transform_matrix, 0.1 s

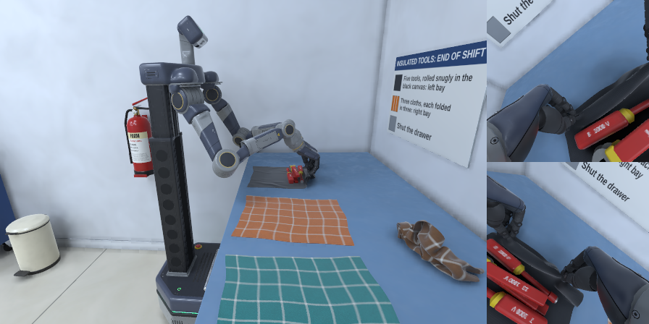R 582 -88 881, 2 13 -99, 99 13 4, 0, tips 16 48 124, 22 56 127, 3 48 126, -12 47 122, -28 49 110. L 607 98 843, 1 -7 -100, -100 7 -1, 0, tips 16 -40 124, 23 -52 126, 5 -49 124, -13 -47 122, -28 -49 109. Base. Camera 420 -1226 1282, -12 95 -30, 99 11 -4
right matrix: -0.138 0.990 0.020 0.582 0.983 0.135 0.126 -0.088 0.122 0.038 -0.992 0.881; gripper: 0.000; thumb: 0.016 0.048 0.124; index: 0.022 0.056 0.127; middle: 0.003 0.048 0.126; ring: -0.012 0.047 0.122; little: -0.028 0.049 0.110
left matrix: -0.073 -0.997 0.009 0.607 -0.995 0.072 -0.070 0.098 0.069 -0.014 -0.998 0.843; gripper: 0.000; thumb: 0.016 -0.040 0.124; index: 0.023 -0.052 0.126; middle: 0.005 -0.049 0.124; ring: -0.013 -0.047 0.122; little: -0.028 -0.049 0.109
base: 0.000 0.000 0.000

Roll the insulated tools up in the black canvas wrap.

right matrix: -0.138 0.990 0.021 0.582 0.983 0.135 0.127 -0.088 0.122 0.038 -0.992 0.881; thumb: 0.019 0.079 0.109; index: 0.019 0.032 0.117; middle: 0.005 0.038 0.120
left matrix: -0.073 -0.997 0.010 0.605 -0.995 0.072 -0.070 0.098 0.069 -0.015 -0.998 0.850; thumb: 0.019 -0.071 0.109; index: 0.019 -0.033 0.117; middle: 0.005 -0.043 0.121; little: -0.028 -0.050 0.109
